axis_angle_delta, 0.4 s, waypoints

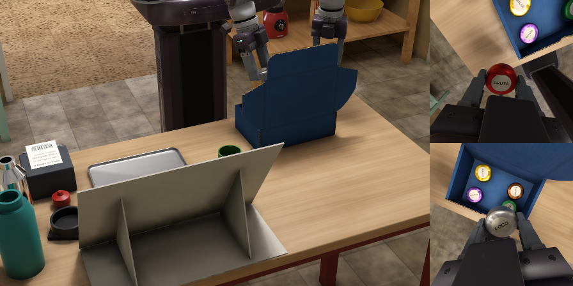R 379 10 174, 29 18 -94, 55 -84 1, 55. L 375 226 172, 1 0 -100, -61 -79 -1, 55. Base. Camera 1811 -703 963, -78 31 -54, 38 92 -2

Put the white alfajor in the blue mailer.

right position: 7.6 5.4 -7.7; rotation: 0.48 -0.40 0.78 3.2; gripper: 5.3
left position: 0.1 -0.1 0.0; rotation: -0.60 0.70 -0.40 0.3; gripper: 5.2
base: 0.0 0.0 0.0
